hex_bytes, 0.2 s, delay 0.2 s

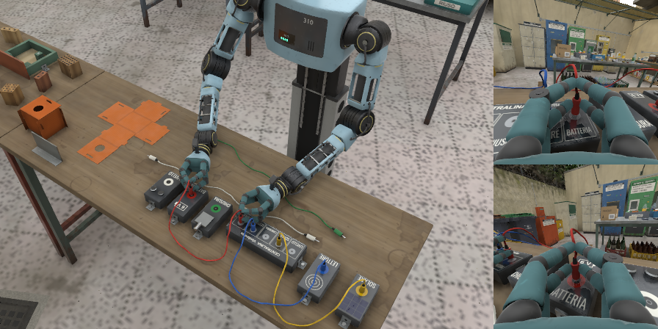R -185 1109 992, -16 -4 -99, -99 6 16, 0, tips 19 -7 131, 19 6 132, -19 11 130, -19 -13 130. L -13 1111 873, -74 -5 -67, -67 -9 74, 0, tips 19 6 131, 19 -5 132, -19 -11 131, -19 13 130. Base. Camera 1194, 0 72 70, 100 0 0

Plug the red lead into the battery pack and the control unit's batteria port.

7E08067FF800800800FFF80081A7ED8007DF7D38007D97D98008277D97E47F6804800800800FFF8007E57E68008207D38008277D98007D97D3800800800
